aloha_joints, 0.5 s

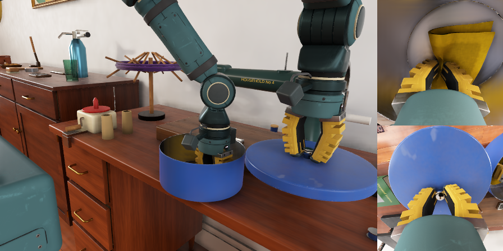R joints 10 34 -10 106 -23 37 -1, 516 -339 142, 0 0 -100, 0 100 0, 14. L joints -32 74 -3 81 -24 37 43, 527 -143 21, 0 0 -100, 14 99 0, 6. Torso joints 101. Camera 90 -449 299, 72 63 -29, 66 -75 2
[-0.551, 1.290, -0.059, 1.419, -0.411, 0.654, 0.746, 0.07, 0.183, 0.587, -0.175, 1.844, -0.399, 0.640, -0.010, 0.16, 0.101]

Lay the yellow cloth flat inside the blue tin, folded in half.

[-0.564, 1.175, -0.048, 1.478, -0.396, 0.712, 0.733, 0.08, 0.182, 0.586, -0.175, 1.845, -0.399, 0.641, -0.009, 0.04, 0.101]
